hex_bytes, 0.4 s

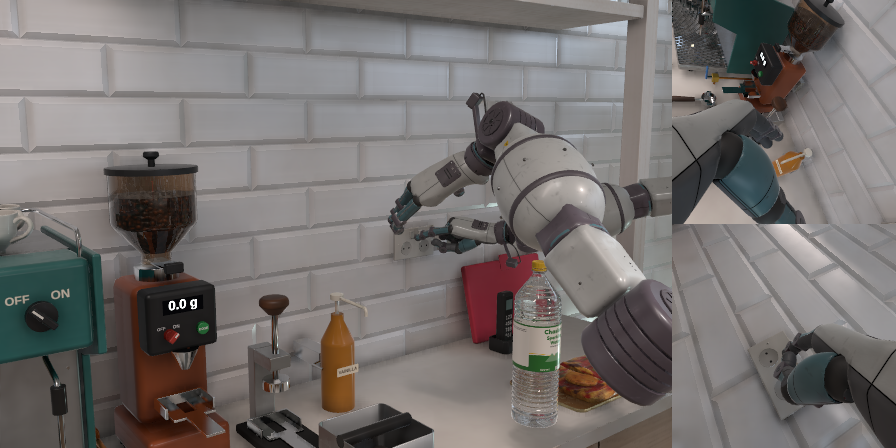R 292 361 1836, -50 59 63, -77 -63 -1, 0, tips 44 95 117, 40 136 150, 7 50 81. L 177 166 1298, -1 52 85, 89 -38 25, 119, tips 21 13 152, 30 -130 154, 6 -130 154. Camera 668, 0 15 99, 100 1 0

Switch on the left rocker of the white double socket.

7ED81D8BF800800800FFF800800800800800800800800800800800800800800800000800800800800800800800800800
